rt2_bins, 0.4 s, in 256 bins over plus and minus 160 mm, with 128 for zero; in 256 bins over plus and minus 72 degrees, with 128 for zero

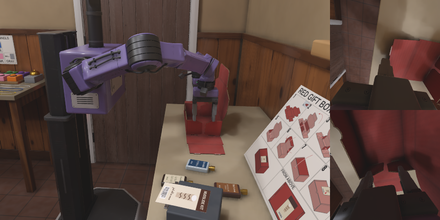R 509 -113 861, 1 -1 -100, 100 3 1, 66. L 497 255 823, 0 1 -100, 4 -100 -1, 0. Base. Camera 415 -1096 1245, -6 94 -34, 100 7 2

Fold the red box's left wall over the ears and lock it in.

0 128 128 128 128 128 128 76 129 106 144 128 128 128 255 128 128 128
